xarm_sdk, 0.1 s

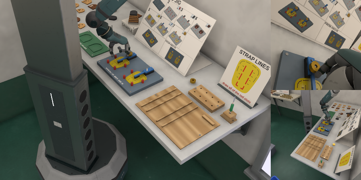R 176 -186 874, 0 0 -100, 47 -88 0, 37, tips 15 11 124, 13 82 125, 7 44 74. Base. Camera -982 -787 1823, 68 30 -67, 42 -91 2
arm.set_servo_cartesian([175.9, -185.9, 873.7, 179.9, -0.2, 28.0])
arm.set_gripper_position(329)
arm.move_thumb(14.7, 10.8, 124.3)
arm.move_index(13.0, 82.0, 125.1)
arm.move_middle(6.6, 43.9, 73.7)
base.move(0.0, 0.0, 0.0)

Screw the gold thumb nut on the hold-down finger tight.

arm.set_servo_cartesian([187.6, -179.6, 873.1, 179.9, -0.2, 31.4])
arm.set_gripper_position(322)
arm.move_thumb(14.8, 10.9, 124.4)
arm.move_index(15.9, 80.5, 125.4)
arm.move_middle(6.6, 43.9, 73.3)
base.move(0.2, 0.0, 0.0)
